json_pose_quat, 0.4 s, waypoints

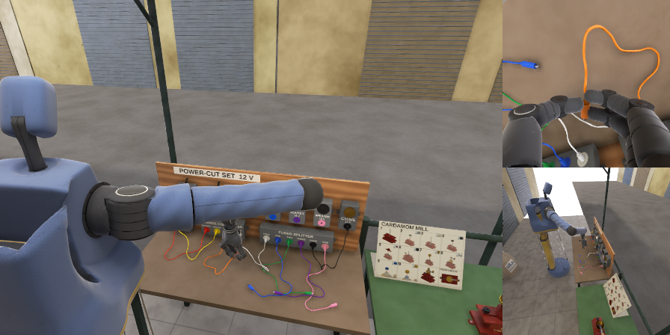R 566 -424 94, 10 -7 -99, 58 81 0, 3, tips 0 -16 158, 15 6 160, -15 13 161. Base. Camera -586 -667 1197, 88 12 -46, 13 -99 -1
{"arm": {"position": [0.566, -0.424, 0.094], "rotation": [0.061, 0.305, 0.950, -0.019], "gripper": 0.003, "thumb": [0.000, -0.016, 0.158], "index": [0.015, 0.006, 0.160], "middle": [-0.015, 0.013, 0.161]}, "base": [0.000, 0.000, 0.000]}

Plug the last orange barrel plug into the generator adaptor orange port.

{"arm": {"position": [0.658, -0.312, 0.167], "rotation": [0.038, 0.126, 0.991, -0.008], "gripper": 0.000, "thumb": [0.000, -0.007, 0.154], "index": [0.015, -0.001, 0.156], "middle": [-0.015, 0.005, 0.156]}}
